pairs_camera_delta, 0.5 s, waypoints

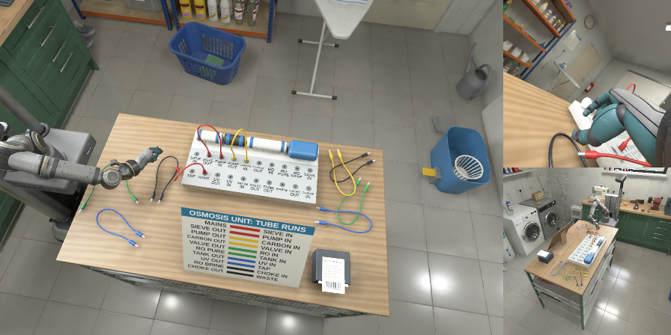R -382 -50 1266, 33 -3 94, 64 -72 -25, 17, tips 12 18 104, 13 60 105, 5 36 63. Base. Camera 1191, 2 -45 -89

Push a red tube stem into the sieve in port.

position x=+46 y=+36 z=-61 rotation rx=-5.9 ry=-4.3 rz=-13.5 grip=+1 thumb thumb_x=+0 thumb_y=+0 thumb_z=+0 index index_x=+0 index_y=+0 index_z=+0 middle middle_x=+0 middle_y=+0 middle_z=-1 | base forward=+0 left=+0 turn_left=+0.0
